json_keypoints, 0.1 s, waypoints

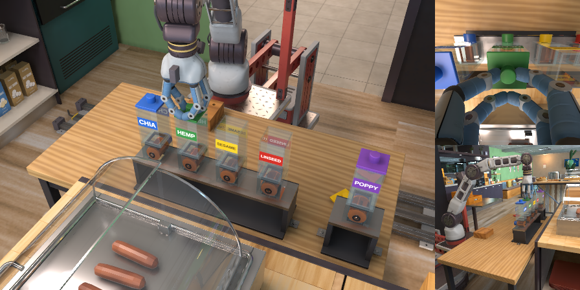R 896 222 283, 2 0 -100, -15 99 0, 15, tips 19 -14 145, 18 16 145, -18 4 142, -18 -5 142. Base. Camera 1538 699 865, -65 -40 -65, -52 86 -1
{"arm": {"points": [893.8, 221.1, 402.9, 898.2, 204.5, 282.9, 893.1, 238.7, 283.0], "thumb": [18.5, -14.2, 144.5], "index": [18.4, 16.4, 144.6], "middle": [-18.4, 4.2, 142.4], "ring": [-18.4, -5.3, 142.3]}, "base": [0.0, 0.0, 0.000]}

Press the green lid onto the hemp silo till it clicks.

{"arm": {"points": [893.0, 222.4, 394.9, 898.5, 211.9, 275.0, 895.3, 232.9, 274.9], "thumb": [18.5, 14.8, 128.5], "index": [18.4, -26.6, 118.6], "middle": [-18.4, -25.8, 120.4], "ring": [-18.4, 24.7, 121.3]}, "base": [0.0, -0.3, 0.000]}
